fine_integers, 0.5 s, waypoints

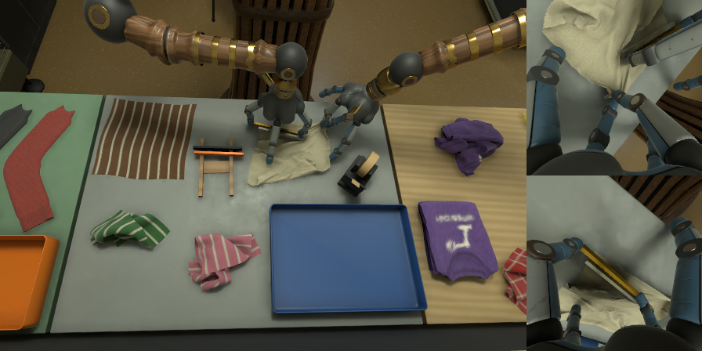R 403 -25 18, 1 0 -100, 21 98 0, 144, tips 0 -85 179, 123 0 173, 0 79 179, -124 0 173. L 391 144 28, 0 -45 -89, 7 -89 45, 0, tips 0 11 182, 116 0 177, -2 -4 181, -115 0 177. Base. Camera 890 -125 800, -37 7 -93, 1 100 7
40347,-2455,1834,3256,31198,69,14425,0,-8470,17888,12318,-28,17260,6,7915,17876,-12368,12,17338,39124,14384,2837,26767,991,-165,0,0,1090,18217,11597,-1,17713,-169,-420,18105,-11509,1,17718,0,0,0

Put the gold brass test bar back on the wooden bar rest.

40429,-2616,2767,3256,31198,84,12970,0,-6877,17890,11642,-28,17675,6,5614,17769,-11657,13,17673,39122,14376,2845,26764,988,-166,0,0,-2133,16098,11559,-1,17730,-31,3633,15260,-11550,1,17751,5,-2,-2
